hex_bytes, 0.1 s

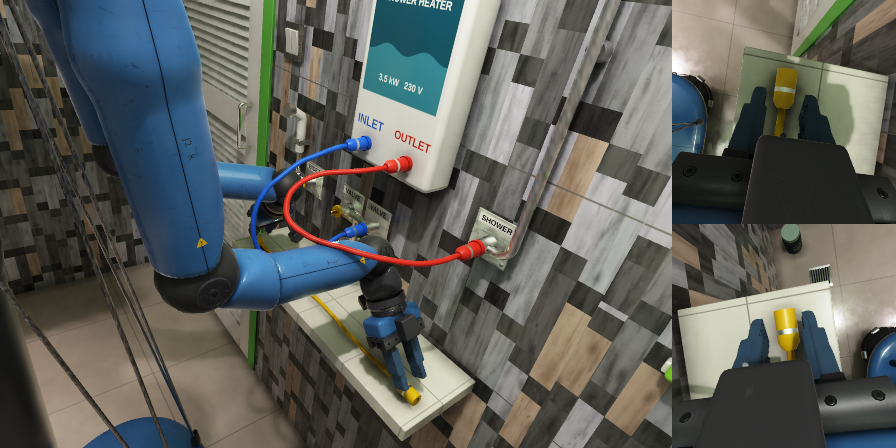R 208 578 518, 41 81 -41, -79 8 -61, 34. L -120 568 943, -29 82 50, 80 -9 59, 34. Base. Camera 627, 7 49 87, 99 -13 0

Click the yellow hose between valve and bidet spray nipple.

7CB7FF7DB800800800A427EE8098198098097F7A45800800800
